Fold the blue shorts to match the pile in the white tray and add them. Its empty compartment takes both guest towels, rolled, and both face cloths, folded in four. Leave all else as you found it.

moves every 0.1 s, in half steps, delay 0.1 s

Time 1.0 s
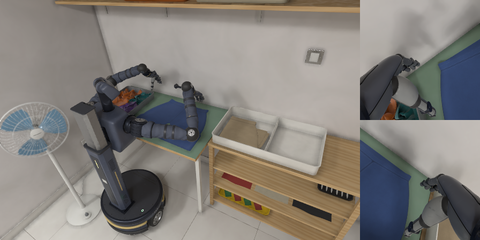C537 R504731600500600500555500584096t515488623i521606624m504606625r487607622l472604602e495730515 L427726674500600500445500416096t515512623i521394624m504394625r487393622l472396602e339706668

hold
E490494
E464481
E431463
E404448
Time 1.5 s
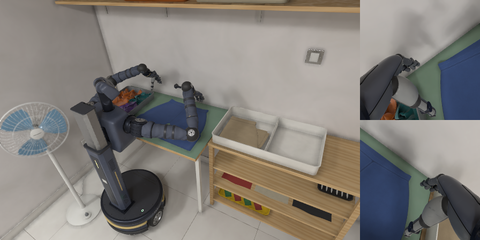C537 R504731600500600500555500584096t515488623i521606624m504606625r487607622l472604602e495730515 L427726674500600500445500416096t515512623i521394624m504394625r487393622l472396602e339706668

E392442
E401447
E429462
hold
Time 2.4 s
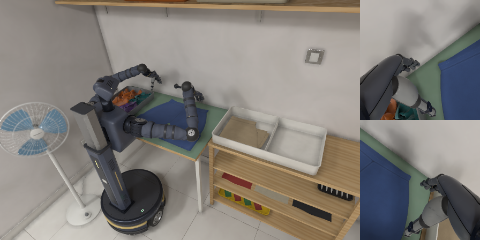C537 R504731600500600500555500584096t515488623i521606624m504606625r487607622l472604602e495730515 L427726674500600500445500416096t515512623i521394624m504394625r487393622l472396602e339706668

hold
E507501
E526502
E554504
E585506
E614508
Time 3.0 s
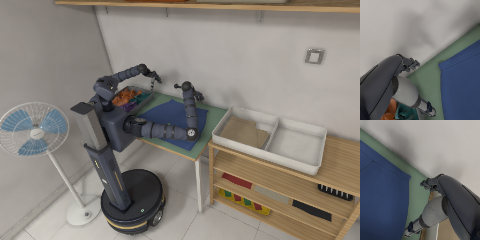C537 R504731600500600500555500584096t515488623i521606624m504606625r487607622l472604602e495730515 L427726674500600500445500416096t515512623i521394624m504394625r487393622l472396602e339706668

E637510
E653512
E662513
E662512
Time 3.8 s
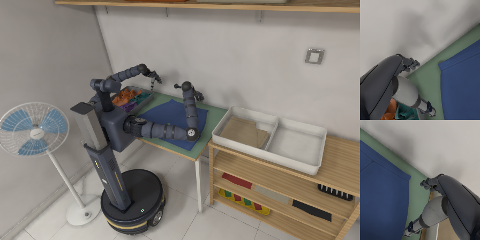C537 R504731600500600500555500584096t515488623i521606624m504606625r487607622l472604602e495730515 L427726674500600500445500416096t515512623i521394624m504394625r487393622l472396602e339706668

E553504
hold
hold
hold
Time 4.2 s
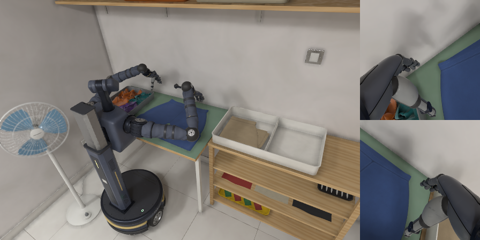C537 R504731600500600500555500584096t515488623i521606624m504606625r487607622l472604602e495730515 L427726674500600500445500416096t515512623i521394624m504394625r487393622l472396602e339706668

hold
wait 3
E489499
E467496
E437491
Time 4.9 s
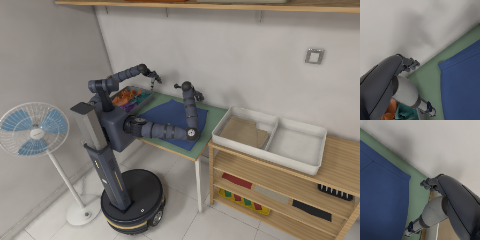C537 R504731600500600500555500584096t515488623i521606624m504606625r487607622l472604602e495730515 L427726674500600500445500416096t515512623i521394624m504394625r487393622l472396602e339706668

E406487
E379483
E358480
E345478
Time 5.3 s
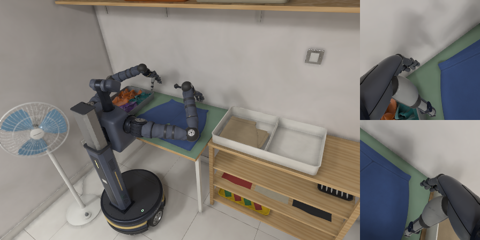C537 R504731600500600500555500584096t515488623i521606624m504606625r487607622l472604602e495730515 L427726674500600500445500416096t515512623i521394624m504394625r487393622l472396602e339706668

E341477
E347478
E362480
E385484
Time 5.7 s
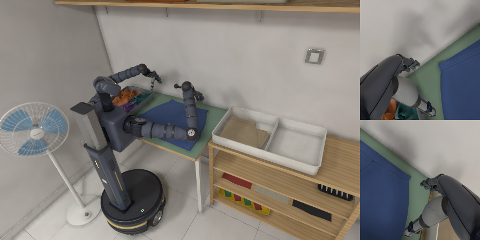C537 R504731600500600500555500584096t515488623i521606624m504606625r487607622l472604602e495730515 L427726674500600500445500416096t515512623i521394624m504394625r487393622l472396602e339706668

E415488
E449493
hold
hold
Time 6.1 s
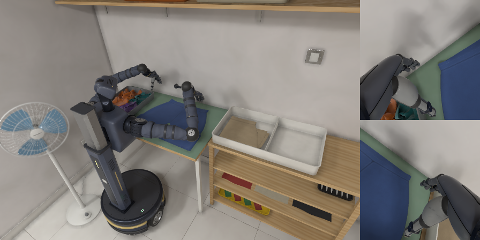C537 R504731600500600500555500584096t515488623i521606624m504606625r487607622l472604602e495730515 L427726674500600500445500416096t515512623i521394624m504394625r487393622l472396602e339706668

hold
hold
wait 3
R500492500e500492500 L500492500e500492500
R500476500e500478500 L500476500e500478500
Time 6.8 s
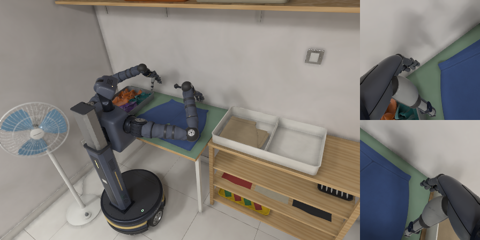C537 R504731600500600500555500584096t515488623i521606624m504606625r487607622l472604602e495730515 L427726674500600500445500416096t515512623i521394624m504394625r487393622l472396602e339705668

R498460500e500462502 L500460500e500462500
R498450500e500454502 L498450500e500454500
R500444500e501452504 L498444500e500450498
R500454500e501458504 L500454500e502456498
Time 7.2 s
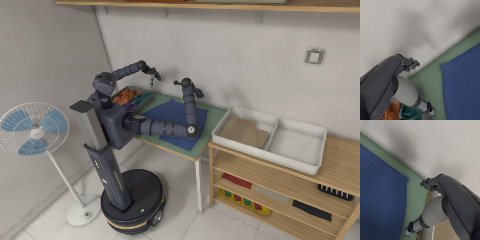C537 R504723600500600500555500584096t515488623i521606624m504606625r487607622l472604602e495723516 L427718674500600500445500416096t515512623i521394624m504394625r487393622l472396602e339699668

R500462500e500464502 L500462500e500462500
R500462500e500462500 L500464500e500462500
R500466500e500464498 L500466500e500464500
R500478498e499470492 L500478500e498472502
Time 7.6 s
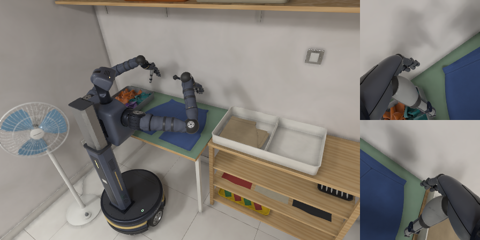C537 R504713600500600500555500584096t515488623i521606624m504606625r487607622l472604602e495714516 L427709674500600500445500416096t515512623i521394624m504394625r487393622l472396602e339690668

Re497482490
R500500500
hold
hold
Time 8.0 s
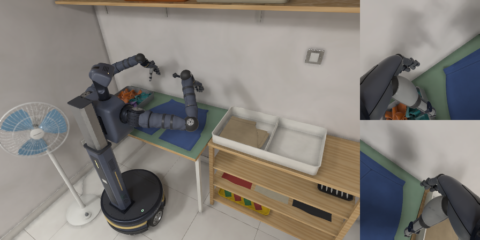C537 R504711600500600500555500584096t515488623i521606624m504606625r487607622l472604602e495710515 L427706674500600500445500416096t515512623i521394624m504394625r487393622l472396602e339685669

hold
L498498500
L496498500 B500500499
R500500498 B500500497
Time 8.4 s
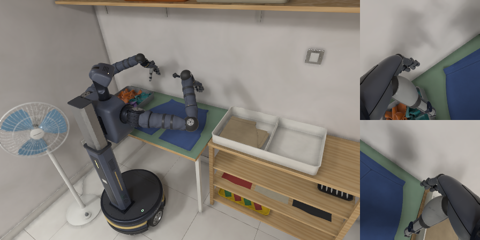C537 R504711600500600500555500584096t515488623i521606624m504606625r487607622l472604602e495710515 L427706674500600500445500416096t515512623i521394624m504394625r487393622l472396602e339686669

R501500494 L496500501 B500500495
R503500490500502500500 L496500501500498500500 B500500494
R503498490 L494500503 B500500492
R503498492500502500500 L491498505500498500500 B500500491
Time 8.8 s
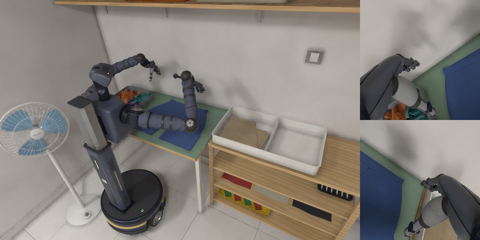C537 R505711596500600500557500582096t515488623i521606624m504606625r487607622l472604602e494710511 L428706673500600500444500417096t515512623i521394624m504394625r487393622l472396602e340686669

R501500494 L487500507500498500500 B500500490
R501500494 L485500507500496500500 B500500489
R503498494500502500500 L481500508500496500500 B500500487
R503498492 L481498510500496500500 B500500485
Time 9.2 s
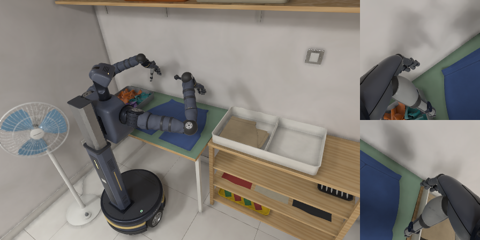C537 R507711590500600500560500580096t515488623i521606624m504606625r487607622l472604602e493710506 L429706672500600500444500417096t515512623i521394624m504394625r487393622l472396602e341686670

R503500492 L479500512500496500500 B500500484
R502500494 L475500512500494500500 B500500484
R500500496 L471500515500494500500 B500500483
R500498496500502500500 L471500517500494500500 B500500482
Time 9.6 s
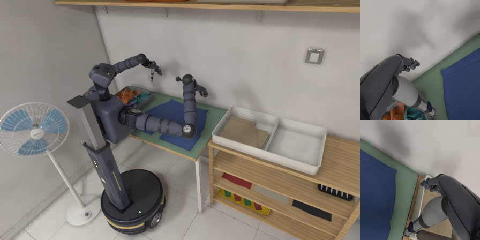C537 R510711581500600500565500576096t515488623i521606624m504606625r487607622l472604602e490709497 L431706672501600500443501418096t515512623i521394624m504394625r487393622l472396602e343687672

R500498494 L470500517500494502500 B500500480
R502500494 L468500516500492502500 B500500479
R502500494 L468498516500492500500 B500500479
R500500496 L466498519500492500500 B500500479
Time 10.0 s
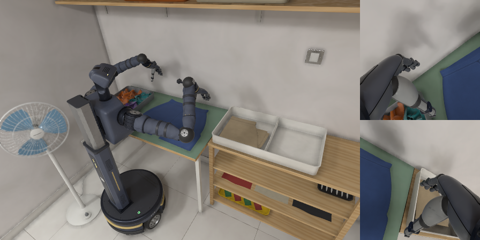C537 R512711571500600500569500572096t515488623i521606624m504606625r487607622l472604602e487709490 L432706671500600500442500418096t515512623i521394624m504394625r487393622l472396602e345687674

R500500498500502500500 L463500521500492500500 B500500478
R500500496 L461500522500492500500 B500500476
L461500521500492500500 B500500476
R500500496 L462500521500492500500 B500500476
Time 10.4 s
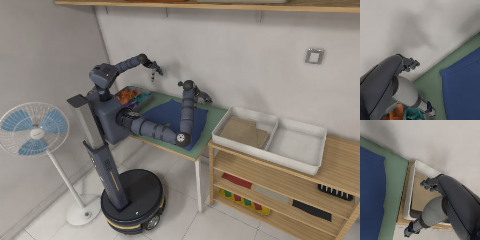C537 R513711558500600500575500566096t515488623i521606624m504606625r487607622l472604602e482709478 L433706670500600500441500419096t515512623i521394624m504394625r487393622l472396602e348689677

L458500525500490500500 B500500476
L457500524500490500500 B500500475
R500498498 L457498524500490500500 B500500475
L457498523500490502500 B500500475
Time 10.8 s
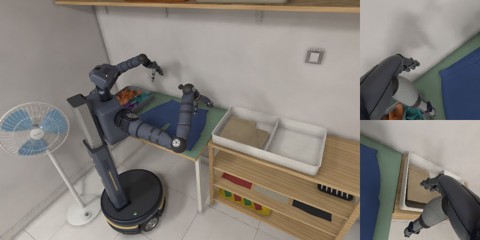C537 R514711548500600500579500561096t515488623i521606624m504606625r487607622l472604602e478709471 L433706670501600500441501419096t515512623i521394624m504394625r487393622l472396602e349690679

L458500524500490502500e460500505 B500500475
L458500525500492500500e458498504 B500500475
R498500502 L456498524500492500500 B500500476
L456500523500490500500 B500500476
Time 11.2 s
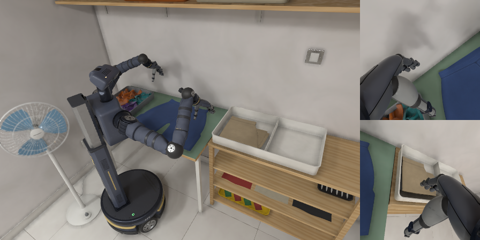C537 R514711536500600500584500555096t515488623i521606624m504606625r487607622l472604602e472709462 L434706670500600500441501419096t515512623i521394624m504394625r487393622l472396602e351690681

R499500502 L457500524500490500500 B500500476
L459500524500490500500 B500500477
R501500502 L459500525499490502500 B500500478
R501500502 L459500524499492503500 B500500478
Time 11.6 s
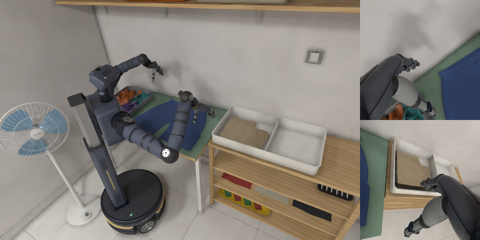C537 R513711524500600500588500548096t515488623i521606624m504606625r487607622l472604602e465709453 L433706670500600500442500419096t515512623i521394624m504394625r487393622l472396602e353691683

R501500502 L461500522500492500500 B500500478
R501500502 L462500520500492500500 B500500479
R501500502 L463500520500492500500 B500500480
R500500504500498500500 L463500521500492500500 B500500482
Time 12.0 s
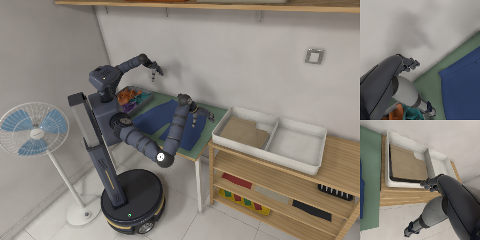C537 R511711516500600500590500543096t515488623i521606624m504606625r487607622l472604602e460709448 L433706670500600500441500419096t515512623i521394624m504394625r487393622l472396602e354692684

R500498506 L465500521500492500500 B500500483
R501498506 L467498520500492500500 B500500483
R502500504 L471498517500492500500 B500500484
R502500504 L472500515500494500500 B500500486
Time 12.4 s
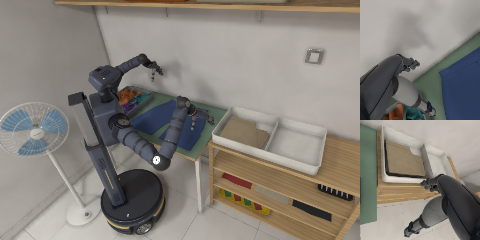C537 R510711509500600500592500539096t515488623i521606624m504606625r487607622l472604602e456710443 L433706671500600500442500419096t515512623i521394624m504394625r487393622l472396602e354693685

R501500506500498500500 L472500515501494502500 B500500487
R502500508 L474500515501494502500 B500500488
R501500506 L478500513500494500500 B500500490
R501500506 L480500513 B500500491
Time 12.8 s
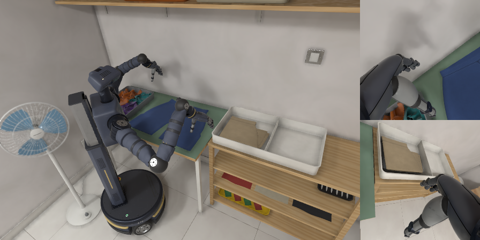C537 R509711504500600500593500536096t515488623i521606624m504606625r487607622l472604602e452710440 L432706671500600500442500418096t515512623i521394624m504394625r487393622l472396602e354694685

R501498506500498500500 L480500510500496500500 B500500492
R501498506 L484500508500496500500 B500500494
R502500508 L486500508 B500500496
R502502508500498500500 L488500507500498500500 B500500497
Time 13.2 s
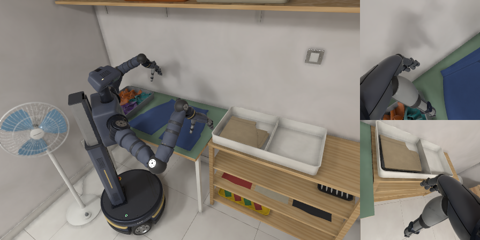C537 R508711502500600500594500535096t515488623i521606624m504606625r487607622l472604602e451710439 L431706672500600500443500418096t515512623i521394624m504394625r487393622l472396602e353695685

R502500508 L491500505500498500500
R501500506 L493498504500498500500
R501500506 L495500503
R500500504 L495500503
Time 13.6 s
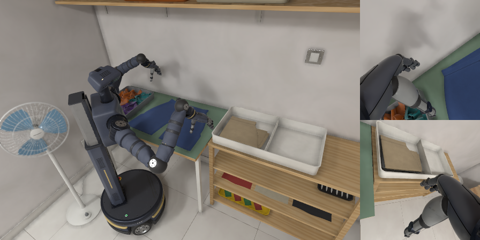C537 R509711503500600500594500535096t515488623i521606624m504606625r487607622l472604602e452711440 L429706672500600500444500417096t515512623i521394624m504394625r487393622l472396602e352695685

hold
hold
hold
E501500
E515504
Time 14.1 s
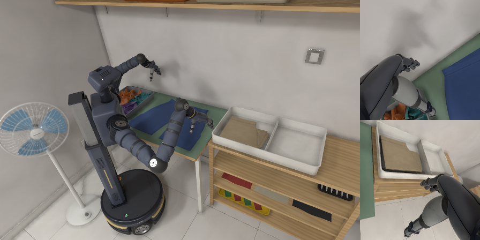C537 R509711503500600500594500535096t515488623i521606624m504606625r487607622l472604602e452711440 L429706673500600500444500417096t515512623i521394624m504394625r487393622l472396602e351695685

E542511
E575520
E607528
E631535
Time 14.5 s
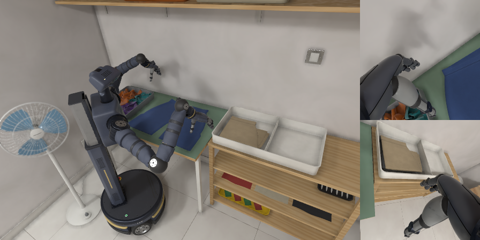C537 R509711504500600500594500535096t515488623i521606624m504606625r487607622l472604602e452711440 L429706673500600500444500417096t515512623i521394624m504394625r487393622l472396602e351695685

E645539
E647539
E637536
E616530
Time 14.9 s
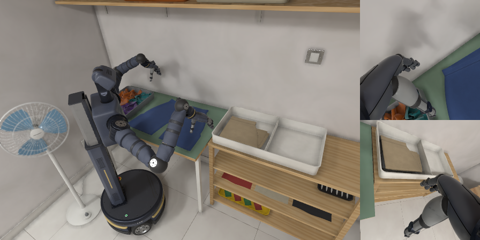C537 R509711504500600500594500535096t515488623i521606624m504606625r487607622l472604602e452711440 L429706673500600500444500417096t515512623i521394624m504394625r487393622l472396602e351695685

E585523
E550513
hold
hold
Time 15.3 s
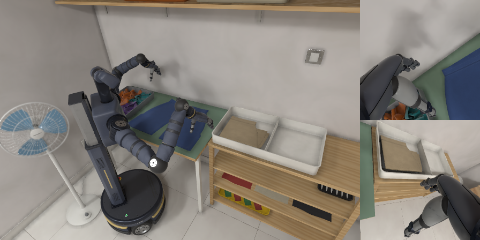C537 R509711504500600500594500535096t515488623i521606624m504606625r487607622l472604602e452711440 L429706673500600500444500417096t515512623i521394624m504394625r487393622l472396602e351695685

hold
hold
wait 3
R499502504502498501500
R496506515503496503500
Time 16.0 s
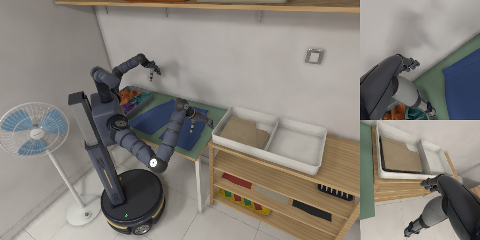C537 R509711504500600500593500536096t515488623i521606624m504606625r487607622l472604602e452711440 L429706673500600500444500417096t515512623i521394624m504394625r487393622l472396602e351695685

R493510528509494505500
R489516542514492509500e505506507
R482520553517488511500e505506507
R474524567521484515500e505508507
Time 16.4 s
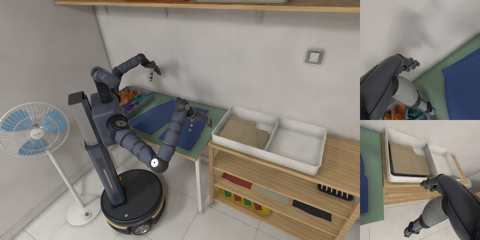C537 R506714513493599509591502542096t515488623i521606624m504606625r487607622l472604602e453712442 L429706673500600500444500417096t515512623i521394624m504394625r487393622l472396602e351695685

R466526579525484520500e510512513
R459526588529482524500e512516517
R447524596534482531500e510520516
R436520600539482537500e510522519
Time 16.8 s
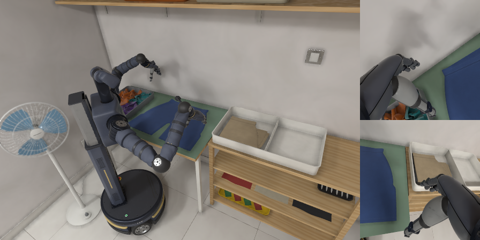C537 R498719529477594525584507553096t515488623i521606624m504606625r487607622l472604602e455714444 L429706673500600500444500417096t515512623i521394624m504394625r487393622l472396602e351695685

R426512602543484543500e507526516
R419502602543486551500e509526520
R413494599544488560500e509528523
R413482597545490568500e508532525
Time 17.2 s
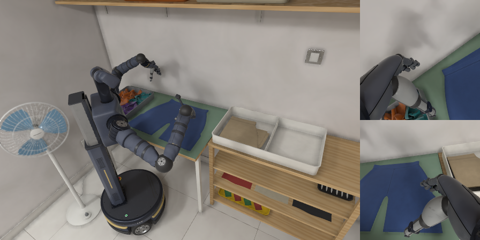C537 R480720553444569546574516566096t515488623i521606624m504606625r487607622l472604602e457719449 L429706673500600500444500417096t515512623i521394624m504394625r487393622l472396602e351695685

R416470589545494578500e507534526
R427460580540498587500e506536528
R442456571536500594500e504538529
R461458566530504602500e503540531
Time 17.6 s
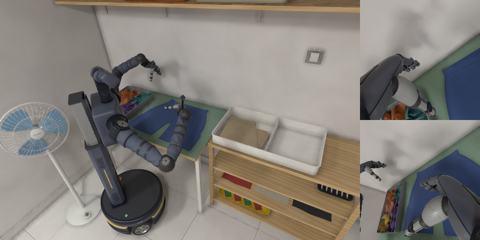C537 R462710572418510556556532576096t515488623i521606624m504606625r487607622l472604602e459726455 L429706673500600500444500417096t515512623i521394624m504394625r487393622l472396602e351695685

R482464563522506609500e500544534
R501478558515508614500e498544534
R517500558506510619500e495544535
R529528560497510624500e492546535
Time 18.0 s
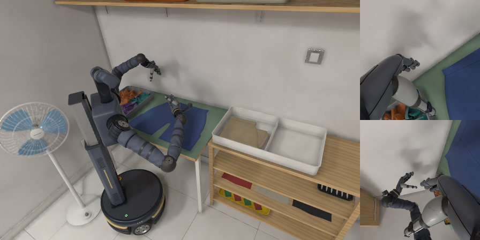C537 R461701585443440556523554581096t515488623i521606624m504606625r487607622l472604602e460735462 L429706673500600500444500417096t515512623i521394624m504394625r487393622l472396602e351695685

R530560564488510625500e489546535
R522594565478508624500e488544537
R505620563471504624500
R481632567464500626500
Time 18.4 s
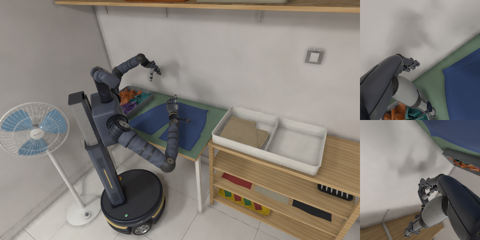C537 R469720601524431568464559573096t515488623i521606624m504606625r487607622l472604602e457748472 L429706673500600500444500417096t515512623i521394624m504394625r487393622l472396602e351695685

R456624573460496628500e502524561
R431594578459492622500
R414558577461488613500e524492590
R412522570464488600500e533470592
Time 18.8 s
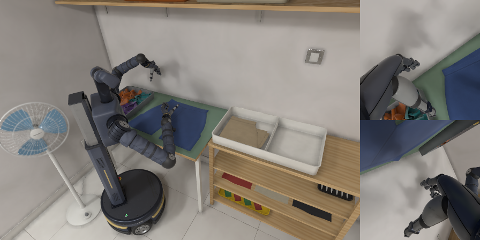C537 R459742616557485581424528558096t515488623i521606624m504606625r487607622l472604602e457752483 L429706673500600500444500417096t515512623i521394624m504394625r487393622l472396602e351695685

R409504560465490587500e533460592
R405498546463492576500e529454588
R400498534461494569500e524450584
R401498522456498563500e519446581
